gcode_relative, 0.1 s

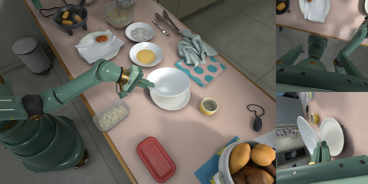R 648 -364 120, 70 -50 -51, -55 8 -83, 4. L 412 -24 423, 0 0 -100, 0 -100 0, 110. Camera 385 -633 697, 30 41 -86, 82 -58 1

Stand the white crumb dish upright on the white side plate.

T1 G91 G1 X10.6 Y-1.2 Z-4.1 A3.9 B-0.8 C-0.8 S0.0
